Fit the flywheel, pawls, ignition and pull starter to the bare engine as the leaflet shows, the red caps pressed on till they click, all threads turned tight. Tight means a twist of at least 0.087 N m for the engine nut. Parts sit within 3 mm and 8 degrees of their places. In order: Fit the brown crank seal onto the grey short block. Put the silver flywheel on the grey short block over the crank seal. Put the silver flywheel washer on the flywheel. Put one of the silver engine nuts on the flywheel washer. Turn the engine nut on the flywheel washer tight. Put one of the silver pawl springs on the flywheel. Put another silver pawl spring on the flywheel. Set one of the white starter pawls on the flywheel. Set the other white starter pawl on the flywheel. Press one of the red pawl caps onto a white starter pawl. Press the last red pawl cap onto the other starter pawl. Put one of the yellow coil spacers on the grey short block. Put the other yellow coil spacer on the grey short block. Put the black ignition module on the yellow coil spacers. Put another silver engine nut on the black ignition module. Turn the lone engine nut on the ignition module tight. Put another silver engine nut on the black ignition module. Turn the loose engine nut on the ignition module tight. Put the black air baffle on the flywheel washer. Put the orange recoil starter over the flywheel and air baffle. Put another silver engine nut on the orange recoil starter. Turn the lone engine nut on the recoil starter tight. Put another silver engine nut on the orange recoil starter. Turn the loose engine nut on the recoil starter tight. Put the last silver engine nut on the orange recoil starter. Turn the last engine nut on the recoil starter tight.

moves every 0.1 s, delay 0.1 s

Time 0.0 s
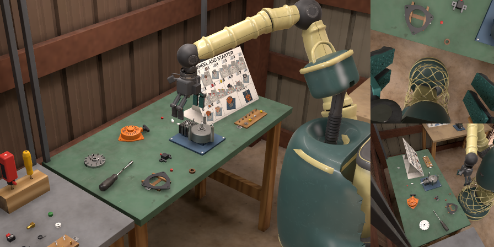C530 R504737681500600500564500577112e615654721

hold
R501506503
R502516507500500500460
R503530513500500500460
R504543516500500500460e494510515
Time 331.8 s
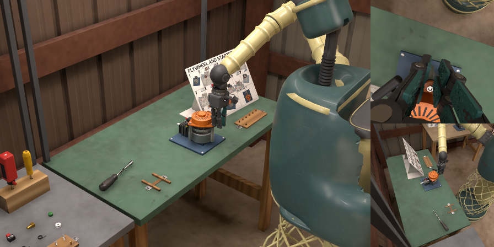C530 R538786746501600499438499422015e628666794

R492500482e484496496
R505500492e501499500
R510500508e516503503
R503500515e512504503
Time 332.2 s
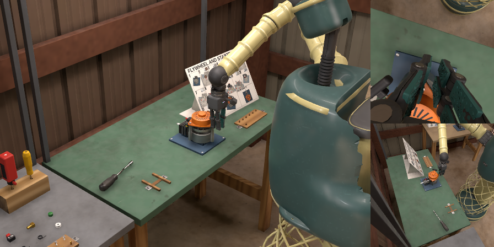C530 R537786743501600500438500422015e625665793

R492500509e497502500
R489500491e486497497
R493500482e484495495
R505500492e502498500
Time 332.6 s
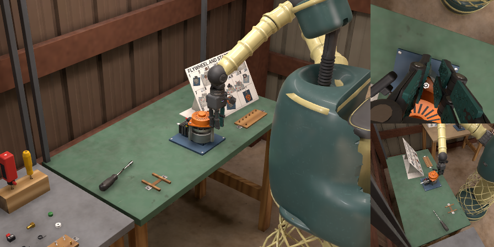C530 R536786744502600499437500422019e625665793

R509499507e516503504
R502500514e512504504
R492501508e497502500
R490500491e487498497
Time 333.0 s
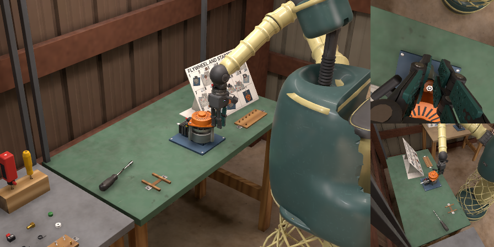C530 R537786746501600499438499422016e628665794

R495500481e485496496
R506500491e501498500
R510499504e516503504
R502499513e512505503
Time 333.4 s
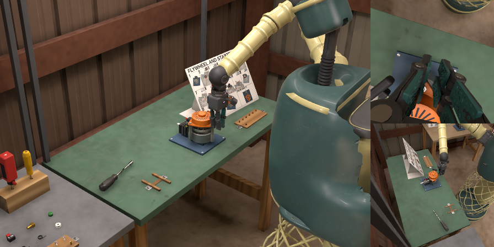C530 R537786744501600500437500422015e625664793

R492500509e498503500
R490501491500500500500e486498497
R494501481e484496496
R506500491e502499500
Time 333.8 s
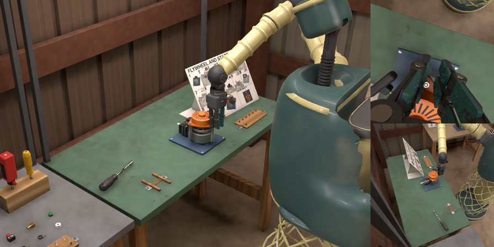C530 R536786745501600500437501422019e625665793

R509499506e516503504
R502499514e512503503
R492500509e499502501
R490501491e486499497
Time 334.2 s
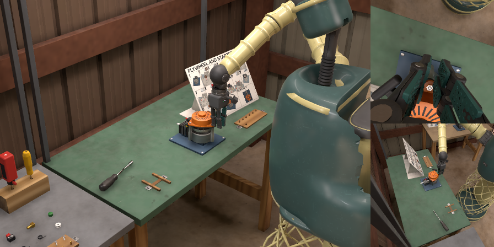C530 R537786746501600499438499422015e627665794

R494500481e484496496
R506500491e502499500
R509499505e516503504
R502500510e511504503
